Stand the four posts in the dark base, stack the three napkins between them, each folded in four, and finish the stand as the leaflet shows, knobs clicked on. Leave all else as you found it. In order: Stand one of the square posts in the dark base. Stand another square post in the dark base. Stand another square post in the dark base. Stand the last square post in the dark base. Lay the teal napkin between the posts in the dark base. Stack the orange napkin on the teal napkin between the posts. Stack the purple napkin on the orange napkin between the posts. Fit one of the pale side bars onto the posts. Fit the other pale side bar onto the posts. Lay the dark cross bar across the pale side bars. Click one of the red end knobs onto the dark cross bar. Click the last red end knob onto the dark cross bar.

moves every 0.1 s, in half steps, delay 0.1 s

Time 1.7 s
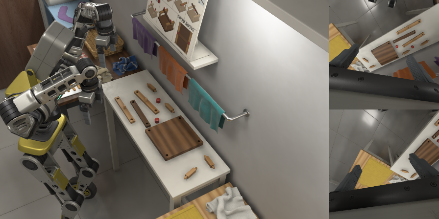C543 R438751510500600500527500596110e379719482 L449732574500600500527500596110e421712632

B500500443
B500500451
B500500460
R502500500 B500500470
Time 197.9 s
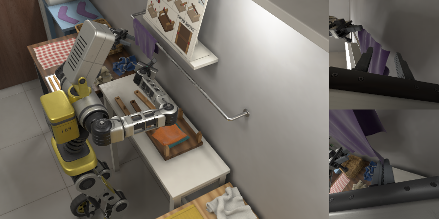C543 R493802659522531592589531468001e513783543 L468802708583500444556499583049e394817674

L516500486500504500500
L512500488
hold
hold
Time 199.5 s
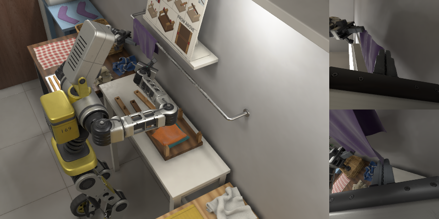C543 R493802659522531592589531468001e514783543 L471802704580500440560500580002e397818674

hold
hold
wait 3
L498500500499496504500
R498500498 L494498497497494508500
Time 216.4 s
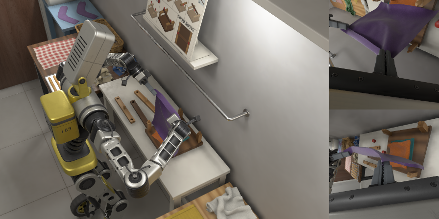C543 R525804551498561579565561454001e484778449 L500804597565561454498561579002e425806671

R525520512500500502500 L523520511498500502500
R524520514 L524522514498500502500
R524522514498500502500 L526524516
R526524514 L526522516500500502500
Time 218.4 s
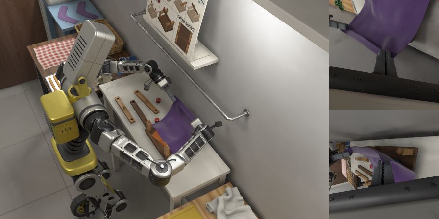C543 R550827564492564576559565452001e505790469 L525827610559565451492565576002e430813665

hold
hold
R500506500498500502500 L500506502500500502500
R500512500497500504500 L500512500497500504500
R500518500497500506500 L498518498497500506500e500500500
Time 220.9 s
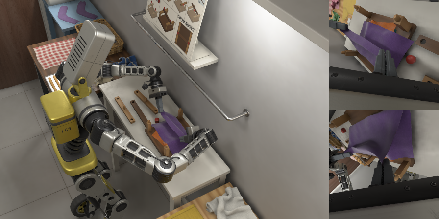C543 R531839554449568553516568428001e508792474 L506839600516568429449568553002e430817662

R491508495497500504500 L489508494497500504500
R494504497 L494504497
hold
hold
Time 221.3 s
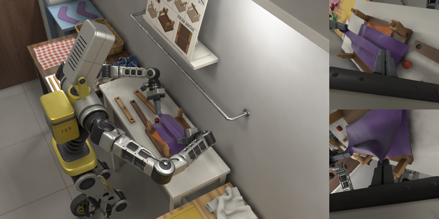C543 R528840553447567552514567427001e508792473 L503841599514567427447567552002e429818662

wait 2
R498502498 L498502498
R494504497 L494504497500498498500
R491508495502500498500 L491508495
R489510494 L489510494500500498500
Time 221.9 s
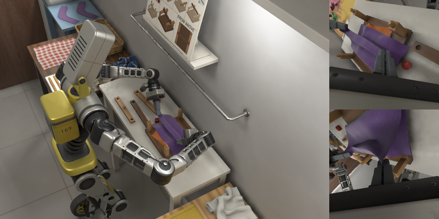C543 R527841552447567552514567427001e507792473 L502841598515567428447567552002e428819662

R487512492502500498500 L487512492503500496500e489502506
R487514492503500496500e492492485 L487514492503500496500e487502508
R487516492503500494500 L487514494503500494500
R489516494503500494500 L487518492503500494500
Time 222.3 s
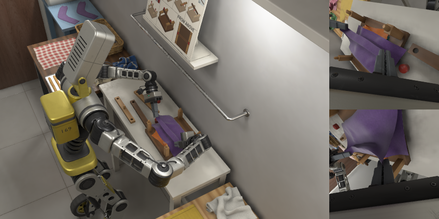C543 R524844551449568553516568429001e505792470 L500844597517568429449568553002e425820663

R489520492503500492500 L489520494503500492500
R491520493505500491500 L488520496503500492500
R491518495505500491500 L490516497505500491500
R493516495505502493500 L492516497505500491500
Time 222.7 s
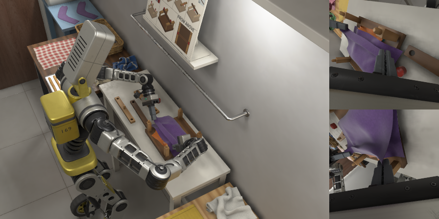C543 R522848549453569555521569431001e503792467 L497848596521569430453569555002e422822664

R497514495503502492500 L494514499505500493500
R499510496503500494500 L496512499503500494500
R498506498503500496500 L498508500503500496500
R500504500503500496500
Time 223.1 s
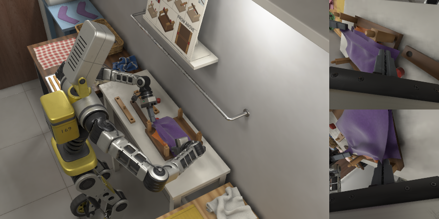C543 R521851549457570557524570433001e501792464 L496851595524570432457570557002e419823664

L498502500500500498500
R500502500
L500500502
hold
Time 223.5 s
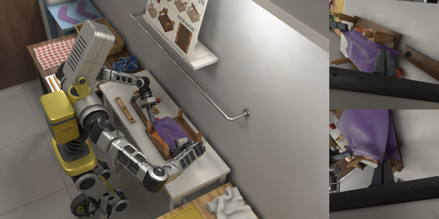C543 R521851549458570558525570433001e501792464 L496851595525570433458570557002e418823664

hold
L500500500
hold
L502500500
L504500503
R502502500498500502500 L507500505500500502500
L511500506
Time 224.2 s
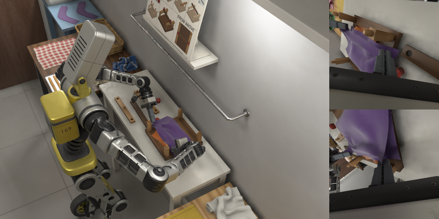C543 R521851549458570558524570433001e501792464 L496851596525570433458570557002e418823664

R504502501498500502500 L513500506499500504500
R502504500 L511500506
R502504500500500502500 L507500505500500502500
R500504500500500502500 L503500505
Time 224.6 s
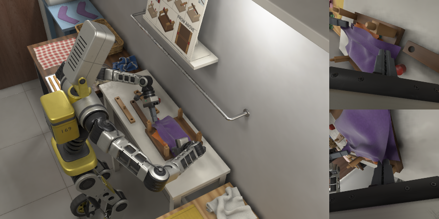C543 R522852549457570557524570432001e501792465 L499851597523570432456570557002e421823663

R500504498 L502502502
R500506498500500498500 L502506500
R502506498 L500510500502500498500
R502506498500500498500 L498512500503500496500
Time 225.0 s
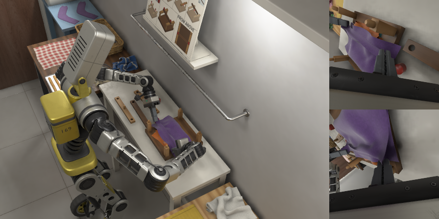C543 R522853549457570557524570432001e501793465 L500852597523570432456570557002e421823663

R500504500500500498500 L496510499
R500502500 L496508499
R500502498500500498500 L498506500
L498504500502500498500
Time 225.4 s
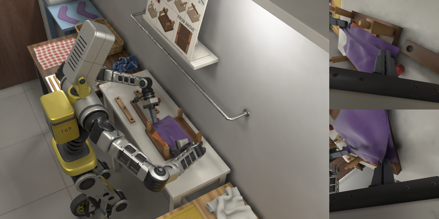C543 R522854549457570557525570433001e501793465 L499854597524570433457570557002e420824663

hold
hold
hold
R500500500500500500512 L500498502500500502512
hold
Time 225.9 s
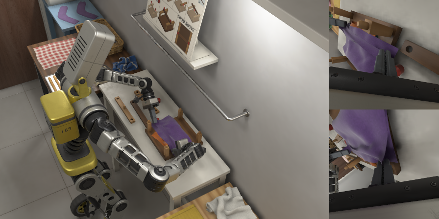C543 R522854549458570557525570433001e501793465 L499854597525570434458570558002e420824663

hold
hold
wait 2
R502500498
R503498496 L498500502
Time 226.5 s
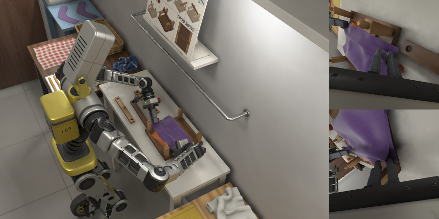C543 R522854549458570557525570433013e501793465 L499854597524571433457569558014e420824663

R503498494 L495500503500500498500
R503498492 L493498507
R506498489 L493496509
R508496487 L490496511
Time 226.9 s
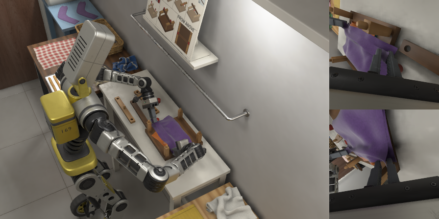C543 R522854547458570557525570433013e501792464 L498854598525570434458570558014e419824664

R510494485 L488496512
R510492483 L488494514
R513492482 L488490516
R515492480 L486486516
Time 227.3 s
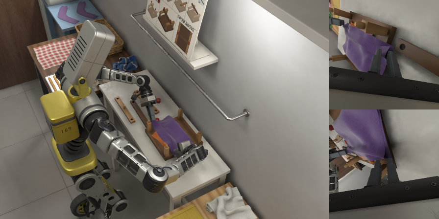C543 R524853544458570557525570433013e500792463 L496853600525571434458570558014e416823665

R515490482 L485482518
R514488484 L485478518
R516490486 L487476518
R514490488 L488478516
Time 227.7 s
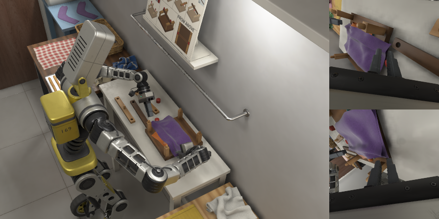C543 R528850540458570557525570433013e500791462 L492849604525570434458570558014e413821668

R512492490 L490482513
R509494493 L493484507
R507496497
L500498502
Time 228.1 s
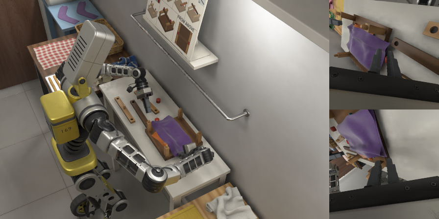C543 R530849538458570557525570433013e500790463 L490845607525570434458570558014e411819670

hold
hold
R502502502502502500512 L495496505502504498540
R504502503502502498500 L488490512507512497540
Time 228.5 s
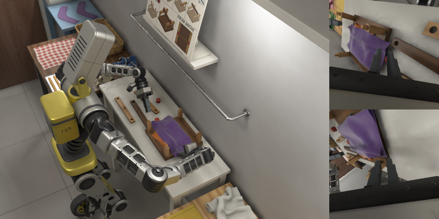C543 R531848538458570557525570433013e500790463 L490844607525571434458570558014e411819670

R506504503502500498500 L483484518509518495540
R508504503504500499500 L478482523511524494500
R507506505505500497500 L476478529515528492500
R509506505505500497500 L473476532517532492500
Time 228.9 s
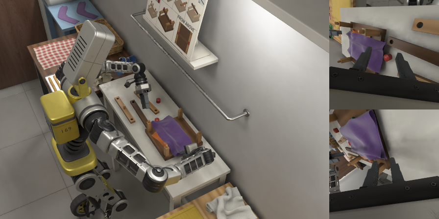C543 R532849538459569559525571435025e500791463 L486841612518575436471566569055e410816672

R509506505504500499500 L471478532517534492500
R509506505504500499500 L471480534517532492500
R507506507505500497500 L471482536517532492500
R507508505505500497500 L473484536515532492500
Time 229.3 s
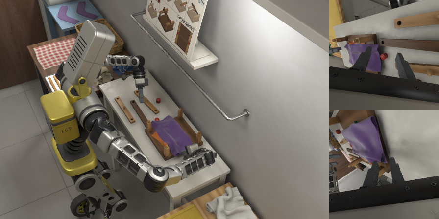C543 R534850540460568562527573437025e501792464 L480836619509582443493557582055e410810675

R507508505505502497500 L474488537517532492500
R507506505507502497500 L474490539517534492500
R507506505507500497500 L474492541517534494500
R507506505 L474494541517532494500
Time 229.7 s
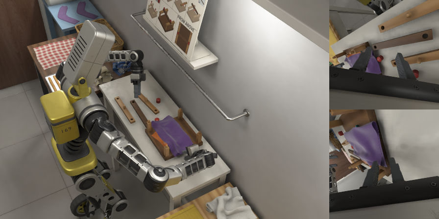C543 R536852541462566565528575440025e501793465 L474833628500588453518547587055e409806677

R507506505504500499500 L474496541517532492500
R505508505505500497500 L476496541517532492500
R505508505505500497500 L476498543517532492500
R505506505504500499500 L476498543517532492500
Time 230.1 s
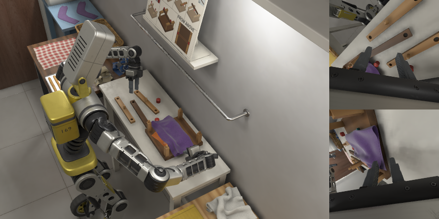C543 R537854542463565567530576442025e502794466 L469832637496594465542534584055e406802679

R503506505 L475498545517532492500
R503508505502502500500 L475498545517532492500e472478510
R503508505502502500500 L475498545517532492500
R501508506502500500500 L475498545517532492500
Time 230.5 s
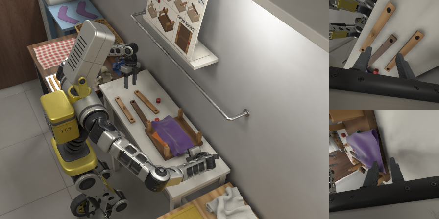C543 R538855543464563568529577444025e502795467 L463832647495598478563520575055e401799681

R501510508502500500500 L477498545517532492500
R501508508502500500500 L477498545515532492500
R499508506502500500500 L480498544515530494500
R499508506 L482500540515526494500
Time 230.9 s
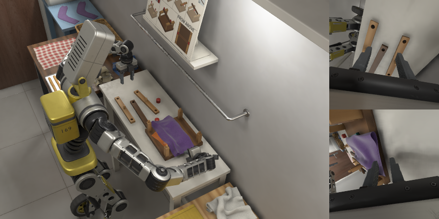C543 R538857545463562569529578445025e503797468 L458832657497600492580507559055e394795683

R499506506502500502500 L486500530511520495500
R499504504 L489500521507514497500
L494500511504508499500
hold
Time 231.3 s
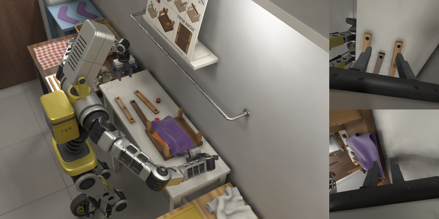C543 R538858546463561570529579446025e503798469 L455832663499600499588501548055e389793683

hold
R500500502
R499500506
R497500510
R494502511
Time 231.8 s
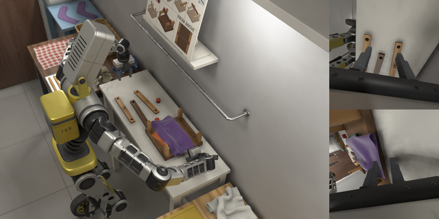C543 R538858546463561570529579446025e503798469 L455832663499600500588501547055e388793683

R494502513
R492500515498498500500
R492498515
R492498515
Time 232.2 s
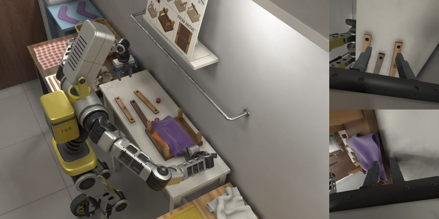C543 R536858549462562569529579446025e504798470 L455832663499600499588501547055e388793683

R494498511
R497496508
hold
R498498502
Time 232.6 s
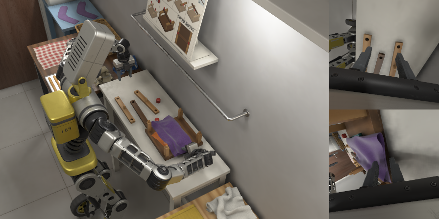C543 R535858551462562569529579445025e504798470 L455832663499600499588501547055e388793683

hold
hold
hold
R500500500500500500491
hold
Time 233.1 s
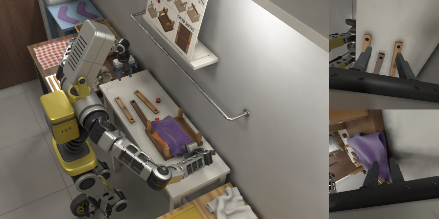C543 R535858552462562569529579446025e504798470 L455832663499600499588501547055e388793683

R500500500500500500493
hold
R500500500500500500497
hold
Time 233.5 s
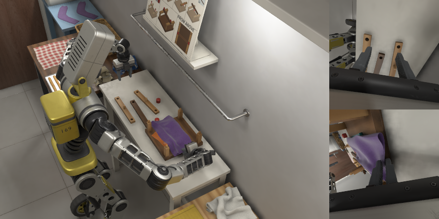C543 R535858552462562569529579446008e504798470 L455832663499600499588501547055e388793683

R500502500500500500497
hold
R500506498
hold
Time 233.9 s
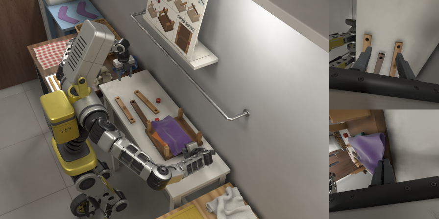C543 R535857552462561570529579446002e504798470 L455832663499600499588501547055e388793683

hold
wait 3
R500502498
R501500496
R503498494
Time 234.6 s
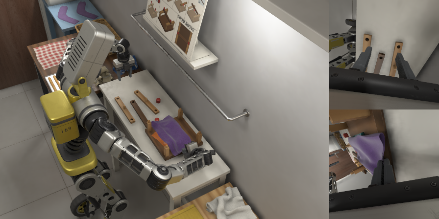C543 R535857552462561570529579446002e504798470 L455832663499600499588501547055e388793683

R503494494
R503492490498502498500
R506488489
R508486487
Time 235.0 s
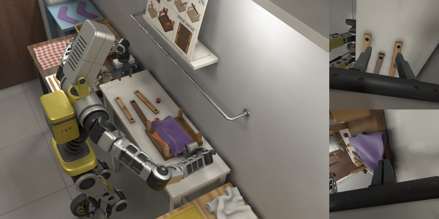C543 R535855551463562569529579446002e503797469 L455832663499600499588501547055e388793683

R508486485
R511488481
R511490479
R511492481
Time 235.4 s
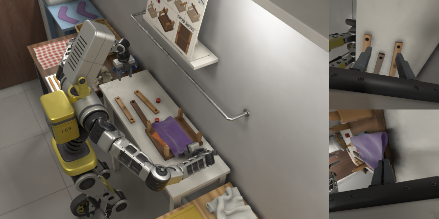C543 R537853547463562569529578445002e503796468 L455832663499600499588501547055e388793683

R510494483
R508496485
R508496485
R508496485
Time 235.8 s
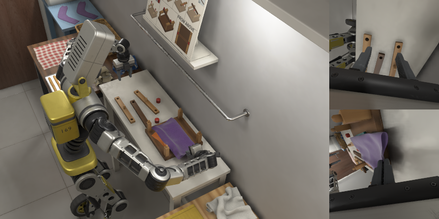C543 R539851543464562569529578445002e502795467 L455832663499600499588501547055e388793683

R508496485
R508498487
R508498487
R505500491
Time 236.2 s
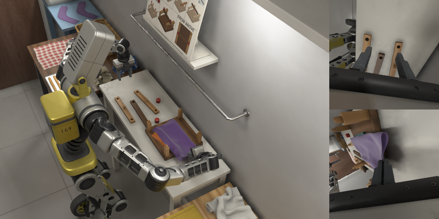C543 R541850540464562569530578446002e502795467 L455832663499600499588501547055e388793683

R503500494
R501500496
hold
hold
